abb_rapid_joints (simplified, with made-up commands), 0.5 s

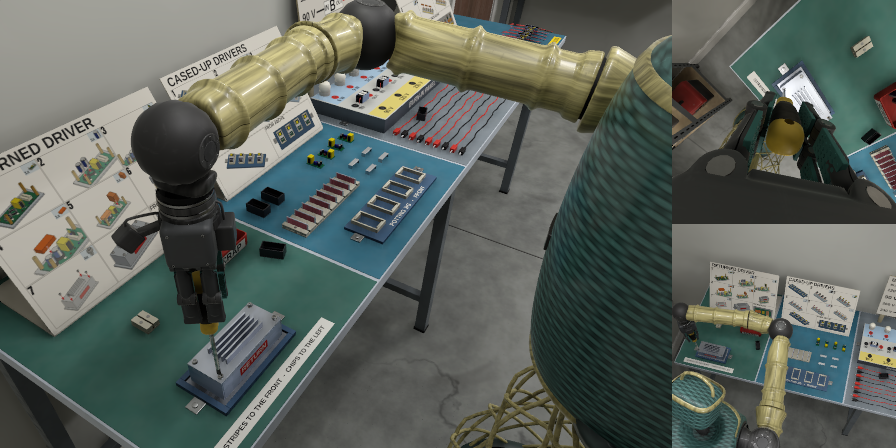R joints 94 -2 94 95 -85 -93 -118, 565 313 219, -1 1 -100, 57 -82 -1, 31. Torso joints 637. Base. Camera 197 647 726, 37 -69 -62, -87 -49 3
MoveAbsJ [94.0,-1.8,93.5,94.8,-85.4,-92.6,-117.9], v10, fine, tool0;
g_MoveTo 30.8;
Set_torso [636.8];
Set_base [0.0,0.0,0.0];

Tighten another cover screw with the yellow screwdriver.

MoveAbsJ [93.8,-1.8,93.7,94.8,-85.5,-92.8,-135.8], v10, fine, tool0;
g_MoveTo 25.5;
